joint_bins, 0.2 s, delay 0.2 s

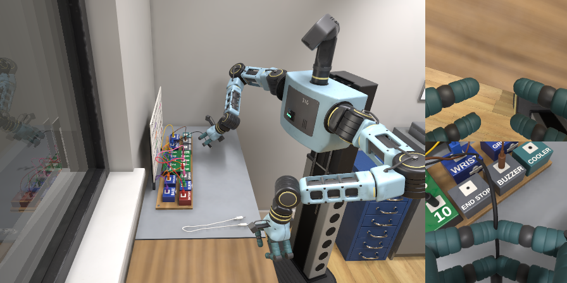R joints 65 81 -107 135 18 -90 -143, 362 -400 90, 38 -58 -72, -83 -56 1, 0, tips 19 -5 107, 19 6 108, -19 6 107, -19 -6 107. L joints 108 81 -123 112 -97 69 -58, 435 379 135, 12 0 -99, 0 -100 0, 27, tips 19 22 109, 19 -21 109, -19 -22 109, -19 21 109. Torso joints 741. Base. Camera 839 910 854, -33 -81 -48, -93 35 4

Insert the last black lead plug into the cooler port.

118 146 119 116 69 141 138 0 128 126 129 128 131 131 128 131 131 128 125 131 128 128 128 128 128 128 128 61 128 128 128 128 128 128 128 128 128 128 128 128 128 128 128 128
